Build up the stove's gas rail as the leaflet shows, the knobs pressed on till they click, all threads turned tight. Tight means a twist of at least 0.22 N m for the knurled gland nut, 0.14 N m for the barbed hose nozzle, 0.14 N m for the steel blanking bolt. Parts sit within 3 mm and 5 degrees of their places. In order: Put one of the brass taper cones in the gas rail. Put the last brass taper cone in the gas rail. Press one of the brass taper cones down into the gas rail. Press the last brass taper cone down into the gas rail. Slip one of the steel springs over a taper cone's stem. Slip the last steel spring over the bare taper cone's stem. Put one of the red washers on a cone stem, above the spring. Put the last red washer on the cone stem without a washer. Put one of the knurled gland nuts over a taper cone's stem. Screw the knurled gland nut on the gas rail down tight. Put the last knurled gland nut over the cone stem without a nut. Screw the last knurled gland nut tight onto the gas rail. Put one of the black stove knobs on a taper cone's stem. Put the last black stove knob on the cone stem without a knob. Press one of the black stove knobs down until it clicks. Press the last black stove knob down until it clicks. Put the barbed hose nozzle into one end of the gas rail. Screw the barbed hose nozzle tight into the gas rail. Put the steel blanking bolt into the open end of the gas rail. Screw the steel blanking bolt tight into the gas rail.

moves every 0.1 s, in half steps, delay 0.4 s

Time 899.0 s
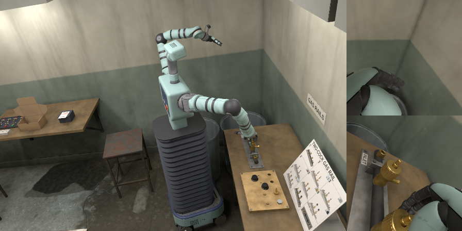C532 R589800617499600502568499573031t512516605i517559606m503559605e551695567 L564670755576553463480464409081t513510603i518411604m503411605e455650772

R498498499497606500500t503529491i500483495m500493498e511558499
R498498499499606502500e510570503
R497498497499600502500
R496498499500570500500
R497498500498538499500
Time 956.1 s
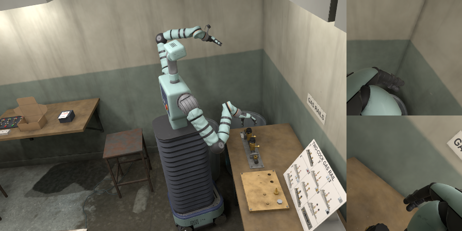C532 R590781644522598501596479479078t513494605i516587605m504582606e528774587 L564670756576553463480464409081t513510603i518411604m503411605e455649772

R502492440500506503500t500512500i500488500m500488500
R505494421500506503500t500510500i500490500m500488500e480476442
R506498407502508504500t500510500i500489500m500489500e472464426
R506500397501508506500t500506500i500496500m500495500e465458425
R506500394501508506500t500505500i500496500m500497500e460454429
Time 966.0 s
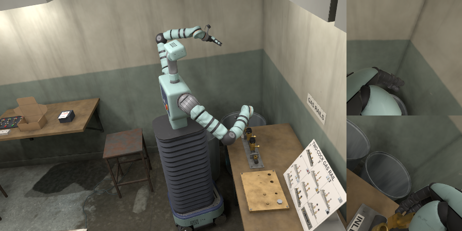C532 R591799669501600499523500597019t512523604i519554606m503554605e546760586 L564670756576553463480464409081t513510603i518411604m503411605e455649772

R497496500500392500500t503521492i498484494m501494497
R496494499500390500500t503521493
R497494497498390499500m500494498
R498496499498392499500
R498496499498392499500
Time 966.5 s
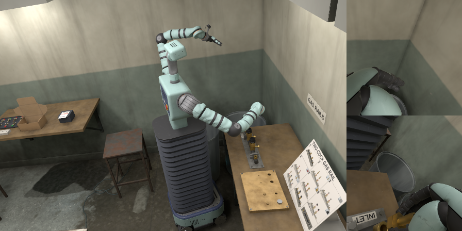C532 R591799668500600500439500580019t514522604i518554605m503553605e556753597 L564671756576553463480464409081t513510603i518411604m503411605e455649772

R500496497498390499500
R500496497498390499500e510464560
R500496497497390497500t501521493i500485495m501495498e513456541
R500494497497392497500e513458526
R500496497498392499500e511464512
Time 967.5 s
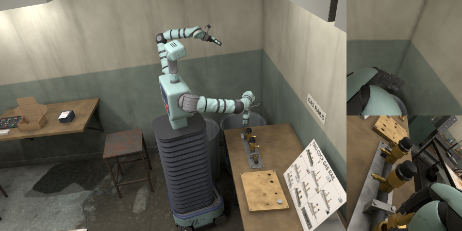C532 R591799668500600500460500408019t514522604i517554605m503553605e568734629 L564670756576553463480464409081t513510603i518411604m503411605e455650772

R498496499500482500500
Rt500518494i500487495m501496498
Rt500515496i500489497m501497499
hold
hold
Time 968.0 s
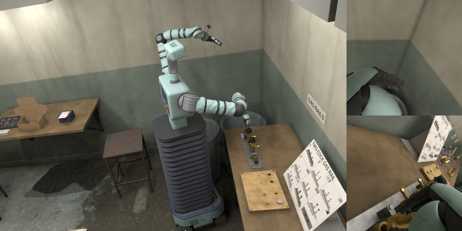C532 R591799668500600500528500404019t514522604i517554605m503553605e568735623 L564670756576553463480464409081t513510603i518411604m503411605e455649772

hold
R497498495
hold
R498498496
hold
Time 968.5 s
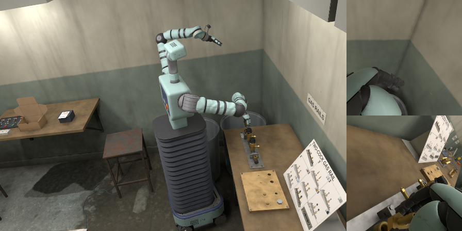C532 R591799668499600500527500404019t512522604i518554606m503554605e568735622 L564671756576553463480464409081t513510603i518411604m503411605e455649772

hold
R498504499
R498514499
R500516500
R500514500t503515496
R498512499
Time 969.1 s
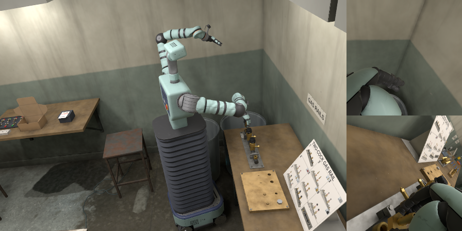C532 R591799668499600500527500404019t512522604i518554606m503554605e568735622 L564671756576553463480464409081t513510603i518411604m503411605e455649772

R497508497t503516495i499488496m500495498
R497506497t503518494i499486495m500494498
R498506499t503520493i499485494
Rt503521493i499484494m501494498
hold
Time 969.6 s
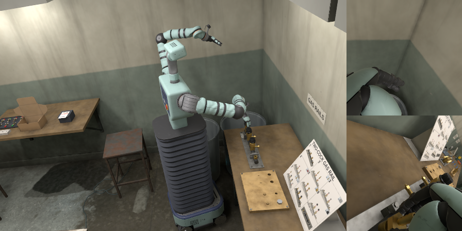C532 R591804668499600500527500404019t513522604i518554606m503554605e567739623 L564671756576553463480464409081t513510603i518411604m503411605e455649772

hold
R498500499500522500500
R498500499501548498500
R498500499501576498500
R498500499500598500500
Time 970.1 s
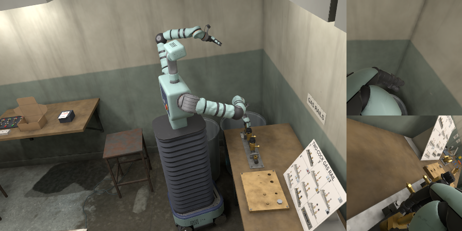C532 R591805668500600500527500404019t513522604i519554605m503554605e566741623 L563670756576553463480464409081t513510603i518411604m503411605e455649772

R498500499500608500500
R498498499500610500500t506521493
R498498499500610500500
R498500499500610500500
R498500499500610500500
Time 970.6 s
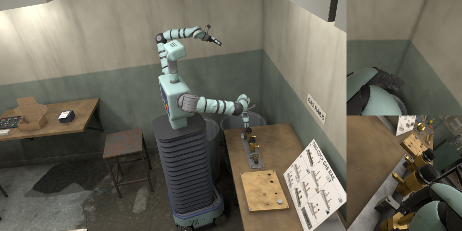C532 R591805668500600500474500403018t512523604i519554605m504554605e567736630 L564671756576553463480464409081t513510603i518411604m503411605e455649772

R498500499500610500500
R498500499501610498500
R500500497501610498500
R500498497502610501500e492500398
R500498497502610501500
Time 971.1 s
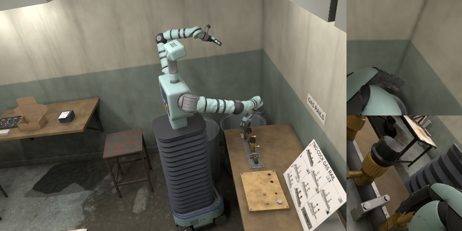C532 R591805668500600500404500473018t513523604i519554605m504554605e568735628 L564671756576553463480464409081t513510603i518411604m503411605e455649772

R500500497503610500500
R500500497501610498500e478484410
R500500497500608500500
R500500497500604500500
R500500497503592500500
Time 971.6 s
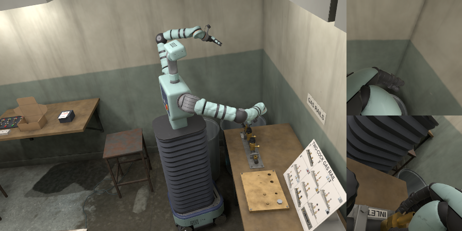C532 R591805668500600499428501569018t514522604i519554605m504553605e567736603 L564671756576553463480464409081t513510603i518411604m503411605e455650772

R496500499504578501500e489496476
R494500501502574501500e469556472
R496500499500588500500
R496500499501602498500
R497498500501610498500
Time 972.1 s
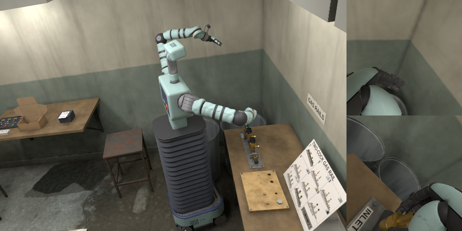C532 R591805668501600499516501599018t515523604i519554605m504553605e564727587 L563670756576553463480464409081t513510603i518411604m503411605e455649772

R498498499500612497500
R500498500500610497500
R499498502500608497500
R497498500500590497500
R499498502498564499500
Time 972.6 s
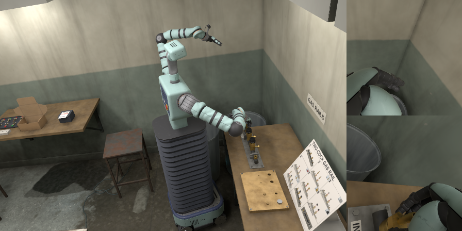C532 R591805668499600500586501552018t513523604i519554605m504553605e556745585 L564670756576553463480464409081t513510603i518411604m503411605e455649772

R500498500500536500500
hold
hold
hold
Rt503512497i499491497m500497499
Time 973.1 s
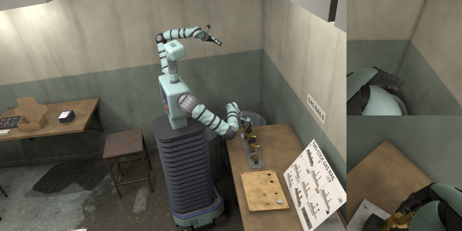C532 R591805668500600500595500468018t513522604i519554605m504553605e549763603 L564671756576553463480464409081t513510603i518411604m503411605e455649772

R498496499t500501500i500499500m500499500
R498496499500498500500t500499500i500501500m500501500e507492495
R498498499500490500500t500499500i500501500m500502500
R498496499500472500500t500498500i500502500m500503500
R498496499500452500500t500498500i500503500m500503500
R498498499500426500500t500493500i500508500m500509500
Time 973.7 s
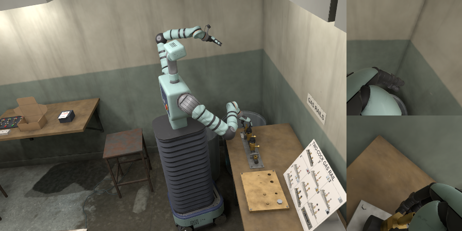C532 R591805668500600500593500463020t513522604i519554605m503553605e549765604 L564671756576553463480464409081t513510603i518411604m503411605e455649772

R498498499500404500500t500495500i499506500e523430424
R498496499502392501500t500497500m500505500
R500496500502392501500
R500496500502392501500t500501500
R496496502503392503500e534408489
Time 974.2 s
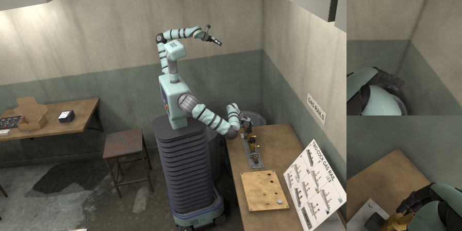C532 R591805668500600499600500499028t513518605i519559606m503558606e553757595 L564671756576553463480464409081t513510603i518411604m503411605e455649772

R497494500503406503500
R504494498502422501500
R506496499500424500500e514492521
R502496501500412500500
R494496501502396501500
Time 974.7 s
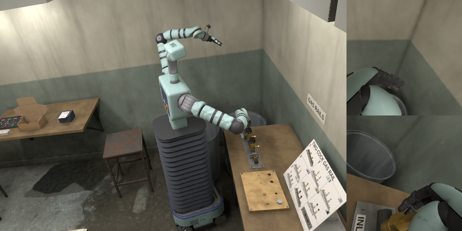C532 R590806668500600499553501585035t513515605i518563606m503563606e559735583 L564670756576553463480464409081t513510603i518411604m503411605e455649772

R494494501503392503500
R496496502502392501500
R497496503500392500500
R496496502498392499500
R494496501498390499500
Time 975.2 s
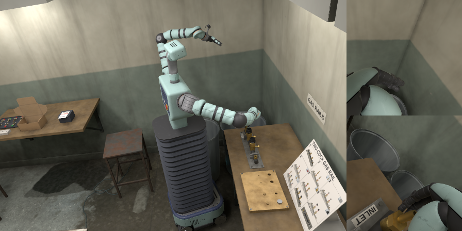C532 R591806668500600499473501596035t513516605i518563606m503563606e564734590 L564670756576553463480464409081t513510603i518411604m503411605e455649772

R496498499498390499500
R497496497497392497500e501490591
R498496496497392497500
R500496497497392497500
R500496497497392497500e496494533
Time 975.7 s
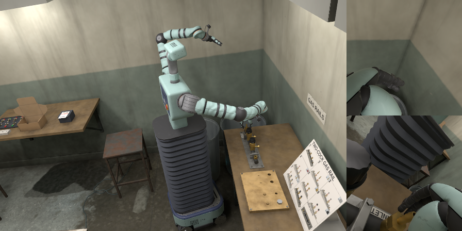C532 R591805668499600501404499526035t513516605i518563606m503563606e568737615 L564671756576553463480464409081t513510603i518411604m503411605e455649772

R500498497497392497500
R498498496498392499500
R498496496501392498500
R500498497501398498500
R500498497498420499500
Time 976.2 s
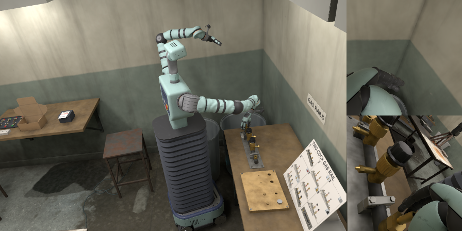C532 R591805668499600501427500431035t513516605i518563606m503563606e567736632 L564671756576553463480464409081t513510603i518411604m503411605e455649772

R500498497498444499500
R498498499500472500500
R498498499500492500500
hold
hold
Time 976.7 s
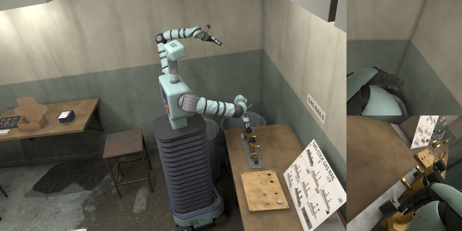C532 R591805668500600500514500401035t513516605i518563606m503563606e566739625 L564670756576553463480464409081t513510603i518411604m503411605e455650772

Rt500503500i500496500m500496500
R497496497t500505500i500494500m500494500
Rt500505500i500494500
Rt500505500i500494500m500494500
Rt500504500i500494500m500494500
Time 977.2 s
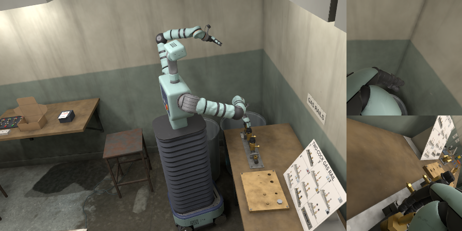C532 R591805668500600499526500404035t513516605i518563606m503563606e566741623 L564671756576553463480464409081t513510603i518411604m503411605e455650772

Rt500502500m500494500
Ri500497499m500499499
Rt501510497i499492497m500497498
Rt501519494i499487495m500495497
Rt502523492i499485494m500493497
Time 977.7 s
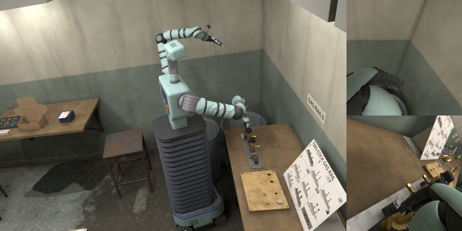C532 R591805668500600499526500403022t513521605i518556606m503556606e566741623 L564670756576553463480464409081t513510603i518411604m503411605e455650772

R498496499500504500500t502521493i499485495
R498496499501524498500t502521493i499484495m501493498
R498498499501550498500m501494498
R498498499500578500500t503521493
R498498499500598500500
R497498500500606500500
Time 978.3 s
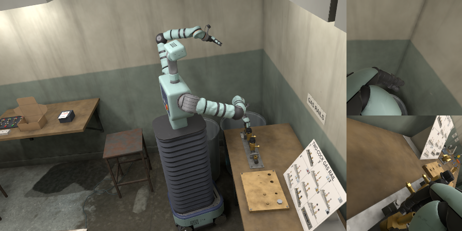C532 R591805668500600499525500403018t513523604i518554605m503553605e566741623 L564671756576553463480464409081t513510603i518411604m503411605e455650772

R498498499500608500500
R498498499501608498500
R498498499501606498500
R498498499502606501500t505521493
R498498499502608501500
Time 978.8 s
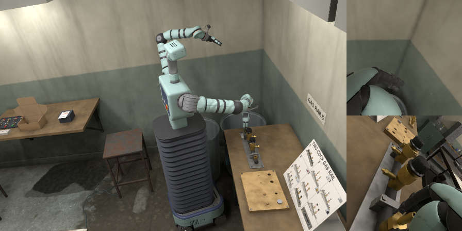C532 R591805668500600499451499413018t511523604i518554606m503553605e567735632 L564671756576553463480464409081t513510603i518411604m503411605e455650772

R500498500501606498500e504500419
R498498499501606498500
R498498499501606498500
R500498497500608500500e485496401
R500498497500608500500
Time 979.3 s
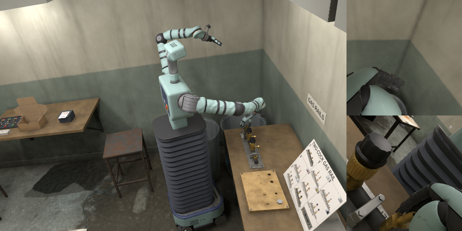C532 R591805668499600500400499498018t512523604i518554606m503553605e568736623 L564670756576553463480464409081t513510603i518411604m503411605e455650772

R498498499501606498500
R500500497500604497500
R500500497500600497500e499446460
R500498497501588498500
R496498499503574500500e492496481
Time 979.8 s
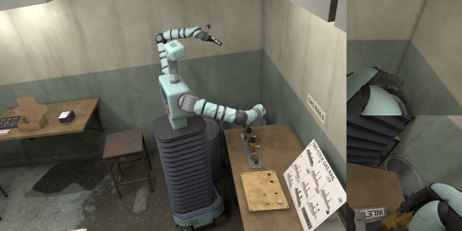C532 R591805668499600499447501585018t513523604i518554606m503553605e566734597 L564670756576553463480464409081t513510603i518411604m503411605e455649772

R494500501500568500500i499483494m500496499e468560466
R496500499498582499500
R497498497500600497500
R498498499500608497500
R498498499500610497500t506521493i497484494
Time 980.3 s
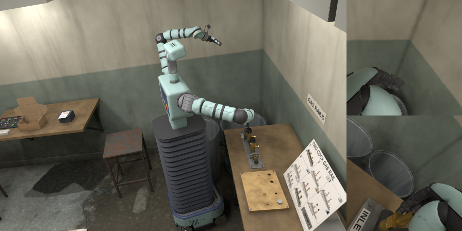C532 R591805668499600500531501595018t512523604i518554606m503552605e564726586 L564671756576553463480464409081t513510603i518411604m503411605e455649772

R498498499497610497500
R498498499497606497500
R497498500497588497500
R497498500497564497500
R498498499498536499500e490522538
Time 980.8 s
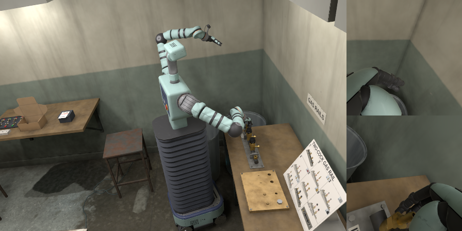C532 R591805668499600501595501532017t511523604i519554606m503552605e556748587 L563670756576553463480464409081t513510603i518411604m503411605e455649772

hold
hold
hold
Rt503512497i500491497m500498499
R500496500497498500500t500501500i500499500m500499500
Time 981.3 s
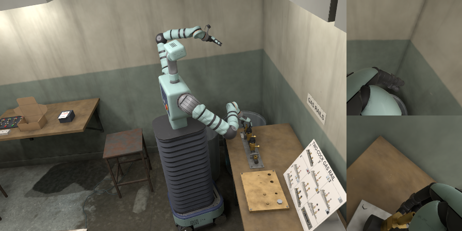C532 R591806668500600501593500463018t513523604i517554606m503552605e551762603 L564671756576553463480464409081t513510603i518411604m503411605e455649772

R500496500498496499500t500499500i500501500m500501500
R498498499500490500500t500499500i499502500m500502500
R498498499500472500500t500499500i500502500m500503500
R499496502500452500500t500498500i500503500m500503500
R500496500500426500500t500493500i500508500m500510500
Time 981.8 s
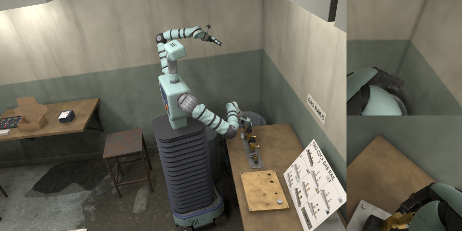C532 R591805668500600500593500463020t512521605i518555606m503552605e551762604 L564671756576553463480464409081t513510603i518411604m503411605e455649772

R498498499502404501500t500492500i500506500m501510500
R498496499502394501500t500496500m501507500e518424430
R497496497502392501500t501500500i500501499m501502500
R496498499500392503500t500502500
R496498502502394501500e535410492
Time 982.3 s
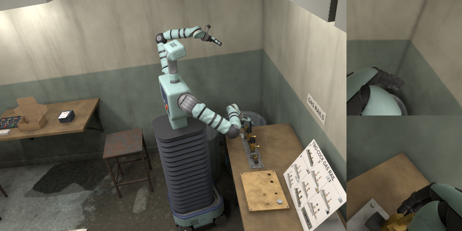C532 R591806668500600499600500508031t512516605i517561606m502559605e554755595 L564671756576553463480464409081t513510603i518411604m503411605e455649772

R499494502503408503500
R504494498502424501500
R507494498500430500500e517482524
R503494500500418500500
R494496501502400501500
